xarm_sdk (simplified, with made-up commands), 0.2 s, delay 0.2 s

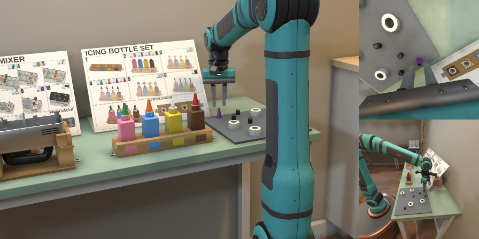R 543 -295 66, 0 0 -100, 71 70 0, 23. Camera -494 848 506, 70 -64 -31, -68 -73 -4
arm.set_servo_cartesian([543.4, -294.5, 65.9, -179.9, -0.1, 134.8])
arm.set_gripper_position(178)

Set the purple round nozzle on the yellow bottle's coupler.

arm.set_servo_cartesian([544.0, -293.1, 55.0, -179.9, -0.1, 134.8])
